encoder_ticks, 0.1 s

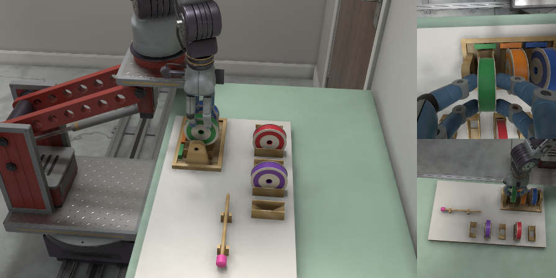R joints 66 18 125 0 37 -156, 457 -389 146, 0 0 -100, 1 100 0, 17, tips 18 -16 146, 18 17 146, -18 17 145, -18 -16 146. Torso joints 404. Base. Camera 572 -1351 862, -8 78 -63, 100 10 -1
2800,2253,3473,2050,2469,276,17,18,-16,146,18,17,146,-18,17,145,-18,-16,146,404,0,0,2048

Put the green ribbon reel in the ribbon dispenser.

2810,2251,3478,2045,2467,271,2,18,-6,142,18,4,140,-18,4,140,-18,-3,141,404,0,0,2048
